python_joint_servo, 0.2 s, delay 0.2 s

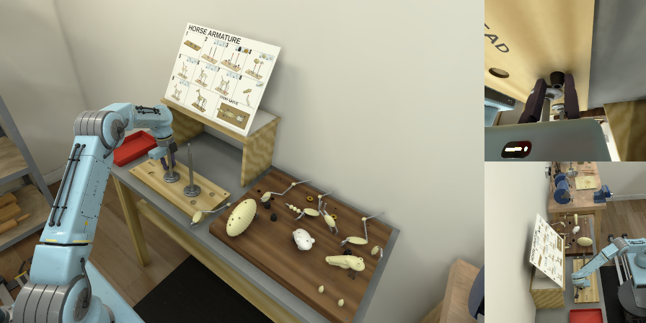R joints -36 51 -11 69 -27 80 98, 608 278 -2, 0 -26 -97, 100 0 0, 30. Torso joints 462. Base. Camera 65 -464 714, 64 46 -61, 62 -78 6
arm.servo_j([-0.635, 0.894, -0.192, 1.205, -0.479, 1.399, 1.713])
arm.gripper.move(0.030)
torso.move(0.462)
base.move(0.000, 0.000, 0.000)

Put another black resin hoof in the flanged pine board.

arm.servo_j([-0.656, 0.804, -0.209, 1.215, -0.514, 1.499, 1.665])
arm.gripper.move(0.029)
